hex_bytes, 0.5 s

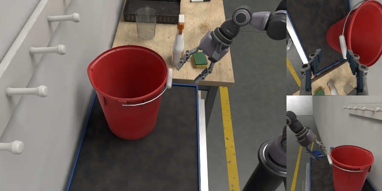R 144 653 675, -53 84 -6, -81 -48 34, 63. Camera 956, -1 75 66, 100 1 0

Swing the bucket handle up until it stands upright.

82B9F687C6256C74FC6FD
